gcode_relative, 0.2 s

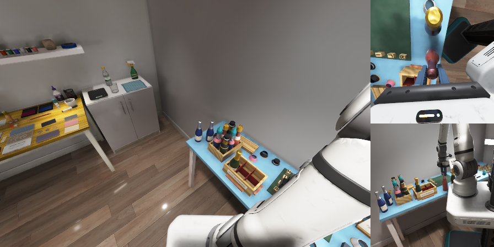R 220 -247 168, 0 0 -100, -76 65 0, 26. Base. Head 1 42. Camera 8 151 775, 75 1 -66, 2 -100 0

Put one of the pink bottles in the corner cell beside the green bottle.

G91 G1 X3.5 Y0.2 Z21.7 A-0.1 B0.1 C3.0 S0.4
